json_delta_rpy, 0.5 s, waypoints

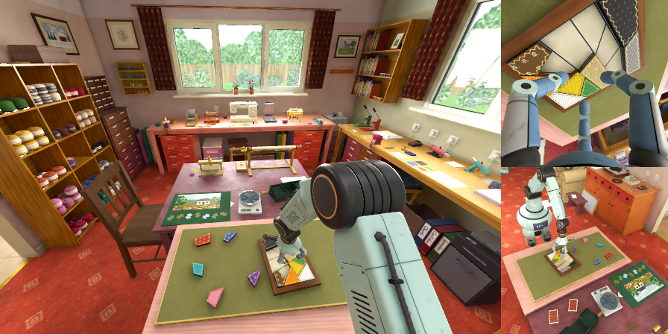R 529 -11 91, 19 -17 -97, 60 -76 25, 55, tips 0 -35 147, 31 18 147, -31 18 146. Base. Head -6 30. Camera 59 200 795, 86 -9 -50, -10 -99 0

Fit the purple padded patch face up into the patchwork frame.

{"arm": {"position": {"x": -36.8, "y": 131.0, "z": -26.7}, "rotation": {"roll": 9.9, "pitch": 4.6, "yaw": 0.8}, "grip": 0.33, "thumb": {"thumb_x": 0.0, "thumb_y": 4.0, "thumb_z": 0.0}, "index": {"index_x": -3.1, "index_y": -1.5, "index_z": 0.0}, "middle": {"middle_x": 4.3, "middle_y": -2.2, "middle_z": 0.0}}, "base": {"forward": 0.1, "left": 0.0, "turn_left": 0.0}}
